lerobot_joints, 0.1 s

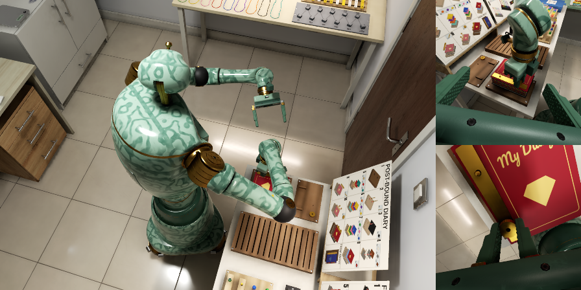R joints 55 51 -80 116 88 -98 159, 363 -220 88, -1 0 -100, -90 -44 1, 22. L joints 60 6 -52 66 -101 92 -112, 462 -105 274, -38 -83 -40, -86 48 -19, 110. Torso joints 373. Base. Camera -187 -711 1521, 27 44 -86, 84 -55 -2
{"right_j1.pos": 55.3, "right_j2.pos": 51.0, "right_j3.pos": -80.4, "right_j4.pos": 115.9, "right_j5.pos": 88.3, "right_j6.pos": -97.6, "right_j7.pos": 158.8, "right_grip.pos": 20, "left_j1.pos": 59.9, "left_j2.pos": 5.9, "left_j3.pos": -52.1, "left_j4.pos": 66.4, "left_j5.pos": -101.5, "left_j6.pos": 92.4, "left_j7.pos": -111.5, "left_grip.pos": 100, "t1.pos": 372.9, "forward.pos": 0.0, "left.pos": 0.0, "turn_left.pos": 0.0}

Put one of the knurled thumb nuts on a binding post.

{"right_j1.pos": 55.4, "right_j2.pos": 51.1, "right_j3.pos": -80.6, "right_j4.pos": 115.9, "right_j5.pos": 88.2, "right_j6.pos": -97.4, "right_j7.pos": 142.8, "right_grip.pos": 31, "left_j1.pos": 59.8, "left_j2.pos": 6.0, "left_j3.pos": -52.1, "left_j4.pos": 66.4, "left_j5.pos": -101.5, "left_j6.pos": 92.4, "left_j7.pos": -111.5, "left_grip.pos": 100, "t1.pos": 372.9, "forward.pos": -0.1, "left.pos": 0.0, "turn_left.pos": 0.0}
